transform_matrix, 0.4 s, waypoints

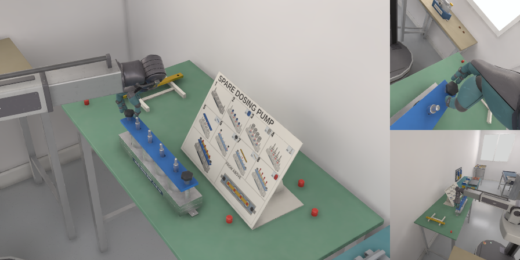R 657 -10 138, 0 0 -100, -36 93 0, 42, tips 15 19 122, 23 76 123, 6 76 123, -9 31 78, -18 32 70. Base. Camera 146 -1387 1220, 38 68 -63, 87 -49 -1
matrix: -0.934 -0.357 0.003 0.657 -0.357 0.934 -0.004 -0.010 -0.001 -0.005 -1.000 0.138; gripper: 0.042; thumb: 0.015 0.019 0.122; index: 0.023 0.076 0.123; middle: 0.006 0.076 0.123; ring: -0.009 0.031 0.078; little: -0.018 0.032 0.070
base: 0.000 0.000 0.000

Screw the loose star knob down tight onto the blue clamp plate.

matrix: -0.939 -0.345 0.002 0.657 -0.345 0.939 -0.005 -0.010 0.000 -0.005 -1.000 0.139; gripper: 0.027; thumb: 0.015 0.025 0.122; index: 0.023 0.068 0.123; middle: 0.006 0.068 0.123; little: -0.017 0.032 0.070
